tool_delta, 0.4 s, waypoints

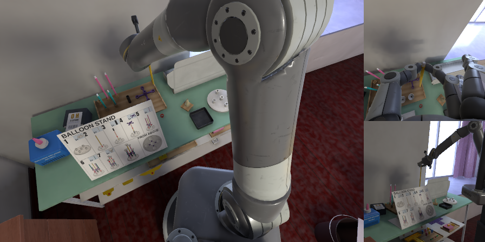R -156 502 655, -10 53 84, 99 -5 15, 3, tips 0 -18 175, 30 99 175, 0 8 177, -30 99 175. Camera 938, 0 87 49, 100 0 0

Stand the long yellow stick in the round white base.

R463642498495499503497t500525488i500500500m500462476r500500500
